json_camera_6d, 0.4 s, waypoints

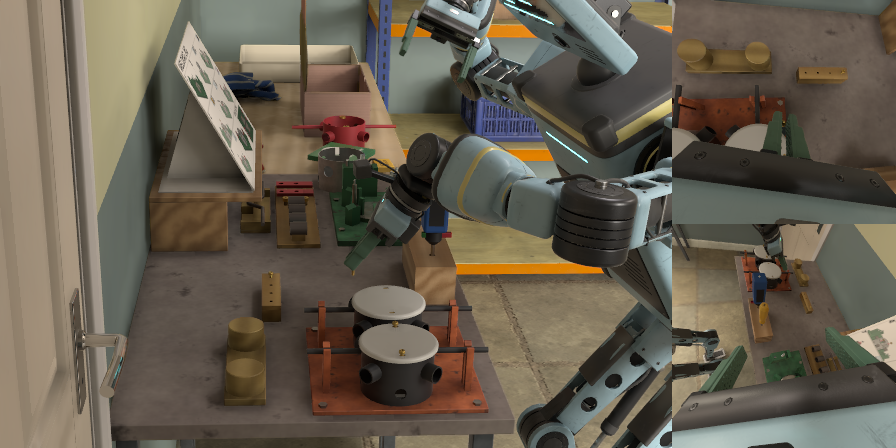R 183 -303 2039, -32 85 -42, -91 -40 -12, 110. L 28 55 1702, -59 71 39, 18 -35 92, 8. Camera 1630, 2 -93 -37
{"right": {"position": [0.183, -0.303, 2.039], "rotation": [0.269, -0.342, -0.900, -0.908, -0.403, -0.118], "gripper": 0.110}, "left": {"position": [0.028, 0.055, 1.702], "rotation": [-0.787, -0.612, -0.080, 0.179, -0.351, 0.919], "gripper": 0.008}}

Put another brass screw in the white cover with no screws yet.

{"right": {"position": [0.183, -0.303, 2.039], "rotation": [0.269, -0.341, -0.901, -0.908, -0.403, -0.118], "gripper": 0.110}, "left": {"position": [0.094, 0.084, 1.646], "rotation": [-0.798, -0.584, -0.146, 0.093, -0.358, 0.929], "gripper": 0.000}}
